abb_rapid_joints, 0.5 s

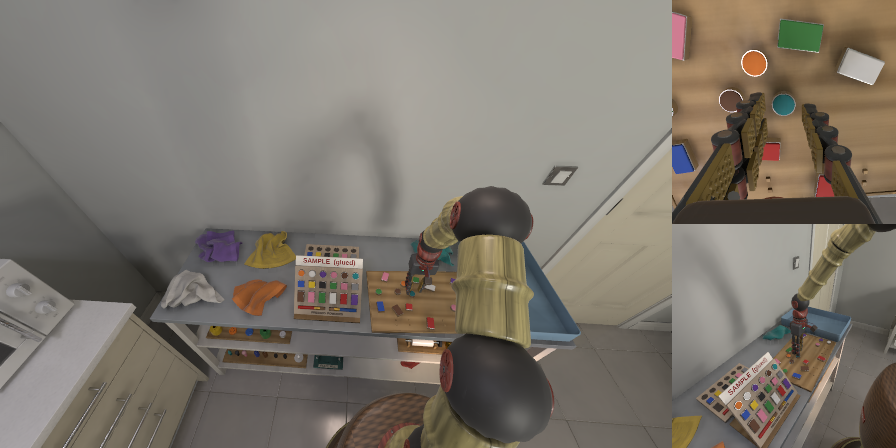R joints 27 20 39 88 0 33 -11, 524 -253 865, 0 0 -100, -28 -96 0, 34. Torso joints 246. Base. Camera 58 170 1743, 70 -16 -69, -22 -98 0
MoveAbsJ [27.2,19.8,39.2,87.6,-0.1,33.4,-10.6], vmax, fine, tool0;
g_MoveTo 34.4;
Set_torso [246.5];
Set_base [0.0,0.0,0.0];

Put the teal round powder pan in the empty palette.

MoveAbsJ [27.2,21.6,41.3,85.6,-0.1,31.5,-10.6], vmax, fine, tool0;
